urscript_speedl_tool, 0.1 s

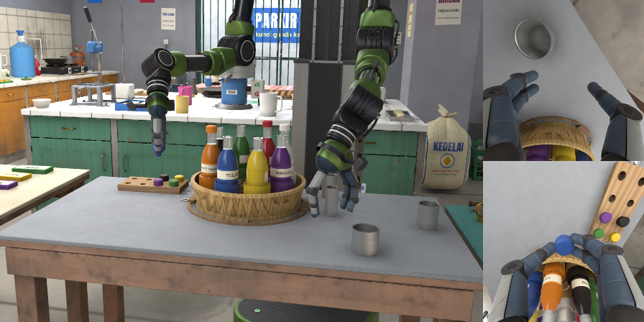R -230 283 1386, -1 100 0, -12 0 99, 19, tips 0 -19 144, 12 18 146, -12 17 146. L 207 352 1075, 0 100 0, -84 0 -54, 76, tips 0 47 146, 12 -46 147, -12 -46 147. Base. Camera 1210, 0 23 97, 100 -1 0

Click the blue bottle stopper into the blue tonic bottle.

speedl(in_tool([-0.139, -0.158, -0.136, -0.01, -0.02, -0.23]), a=5) # right
rq_move(246) # right
set_thumb([0.000, 0.000, 0.000]) # right
set_index([0.000, 0.000, 0.000]) # right
set_middle([0.000, 0.000, 0.000]) # right
speedl(in_tool([0.000, 0.000, 0.000, 0.00, 0.00, 0.00]), a=5) # left
rq_move(102) # left
set_thumb([0.000, 0.000, 0.000]) # left
set_index([0.000, 0.000, 0.000]) # left
set_middle([0.000, 0.000, 0.000]) # left
set_base([0.000, 0.000, 0.00])
